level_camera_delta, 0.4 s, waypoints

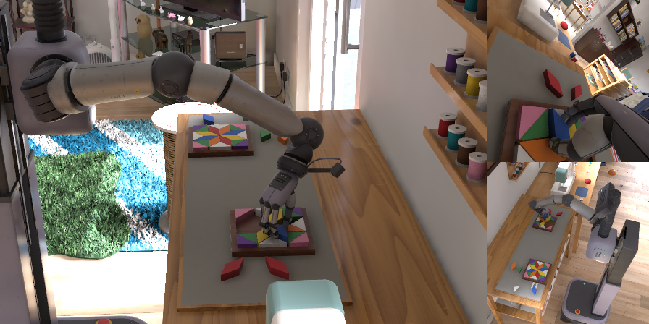R 68 793 1310, -1 100 1, -67 0 -74, 25, tips 13 20 105, 20 58 105, 5 58 106, -8 35 50. Base. Camera 839, 0 44 90, 100 1 0

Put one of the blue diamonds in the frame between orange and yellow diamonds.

R500497500500500500508t500495500i500505500m500505500r500500500 B500500500
